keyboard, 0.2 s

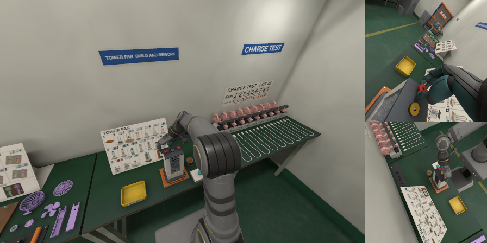R -91 520 428, 1 100 0, -98 1 -18, 14, tips 13 25 104, 20 52 105, 5 52 105. Base. Camera 776, 0 60 80, 100 0 0

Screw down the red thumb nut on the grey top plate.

> e23 x14 index 0 -1 0
